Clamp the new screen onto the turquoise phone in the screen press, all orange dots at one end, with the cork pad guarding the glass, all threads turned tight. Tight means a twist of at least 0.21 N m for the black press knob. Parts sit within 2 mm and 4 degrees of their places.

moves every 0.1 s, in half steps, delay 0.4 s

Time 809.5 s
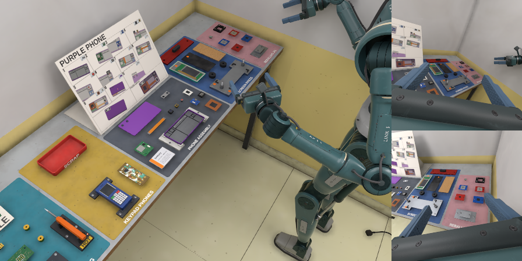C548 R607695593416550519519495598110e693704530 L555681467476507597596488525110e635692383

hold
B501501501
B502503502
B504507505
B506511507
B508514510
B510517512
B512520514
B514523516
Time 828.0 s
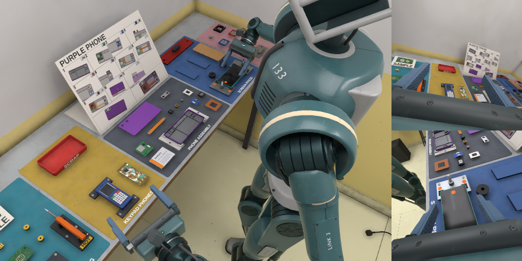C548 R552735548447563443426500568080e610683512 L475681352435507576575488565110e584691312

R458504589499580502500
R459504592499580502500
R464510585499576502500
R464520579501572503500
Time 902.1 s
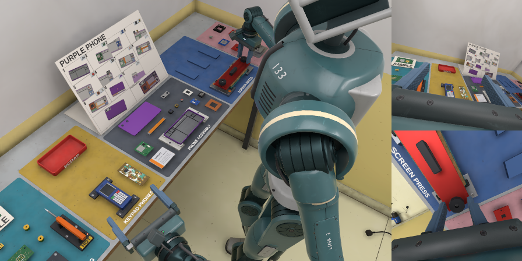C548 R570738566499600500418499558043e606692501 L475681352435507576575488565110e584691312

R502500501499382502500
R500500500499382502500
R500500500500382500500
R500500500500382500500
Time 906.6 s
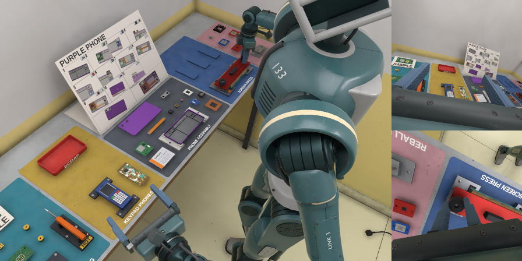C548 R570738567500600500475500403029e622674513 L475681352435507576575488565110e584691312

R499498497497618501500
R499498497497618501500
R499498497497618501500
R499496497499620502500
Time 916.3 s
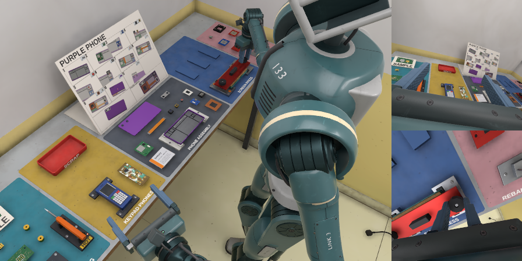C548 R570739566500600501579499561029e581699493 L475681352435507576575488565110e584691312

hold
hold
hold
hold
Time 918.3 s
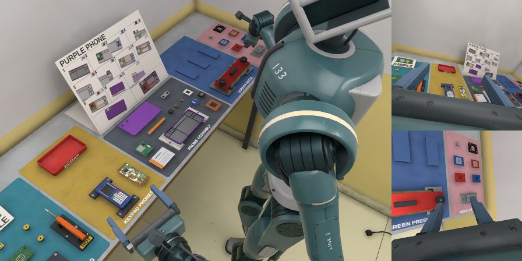C548 R570708565493572569524434572055e609702469 L475681352435507576575488565110e584691312

hold
hold
hold
hold
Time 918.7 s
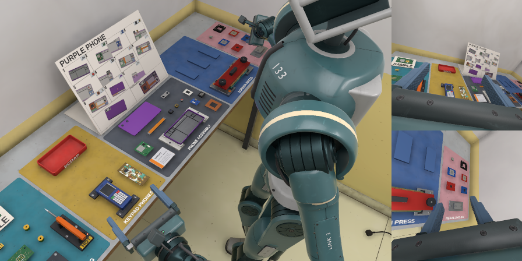C548 R570703565487563576513425564055e614700465 L475681352435507576575488565110e584691312

hold
hold
hold
hold
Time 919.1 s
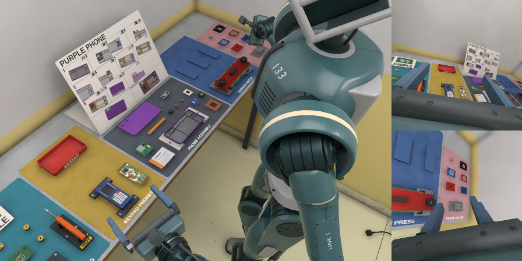C548 R570703565487563576513425565055e614700465 L475681352435507576575488565110e584691312

hold
hold
hold
hold
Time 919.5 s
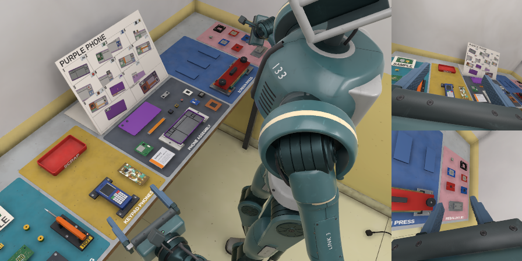C548 R570703565487563576513425565055e614700465 L475681352435507576575488565110e584691312

done
